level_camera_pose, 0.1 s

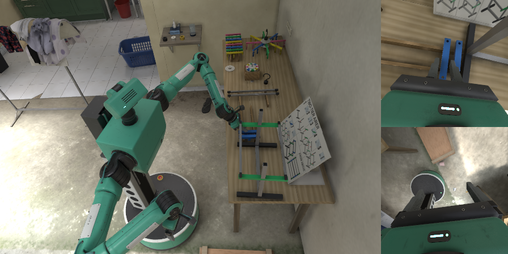R -180 1084 413, 0 100 0, -32 0 -95, 110. L 203 1264 1069, 64 76 -4, -6 0 -100, 27. Base. Camera 1340, -8 75 66, 99 11 0
R455771353500600500468500405110 L551816517564576496494500400027 B500500500

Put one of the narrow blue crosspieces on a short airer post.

L552821517
